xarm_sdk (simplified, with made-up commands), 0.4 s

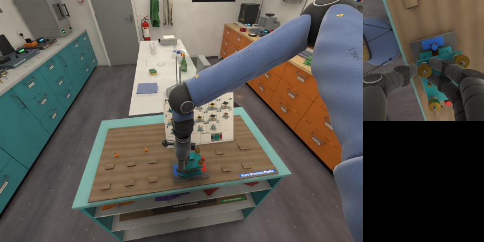R 532 -39 129, 0 0 -100, 98 -22 0, 18, tips 0 -22 177, 15 19 178, -15 17 179. Base. Head -4 42. Camera 140 -9 755, 74 -5 -67, -6 -100 0
arm.set_servo_cartesian([532.0, -39.1, 129.2, 179.7, 0.0, 77.2])
arm.set_gripper_position(99)
arm.move_thumb(0.0, -22.1, 176.8)
arm.move_index(15.2, 19.0, 178.5)
arm.move_middle(-15.2, 17.4, 178.8)
base.move(0.0, 0.0, 0.0)
head.move(-3.6, 42.0)

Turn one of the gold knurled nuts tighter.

arm.set_servo_cartesian([532.8, -37.3, 128.6, 180.0, -0.2, 34.6])
arm.set_gripper_position(0)
arm.move_thumb(0.0, 8.7, 161.5)
arm.move_index(15.2, -3.9, 168.2)
arm.move_middle(-15.2, -3.4, 168.6)
head.move(-3.8, 42.0)
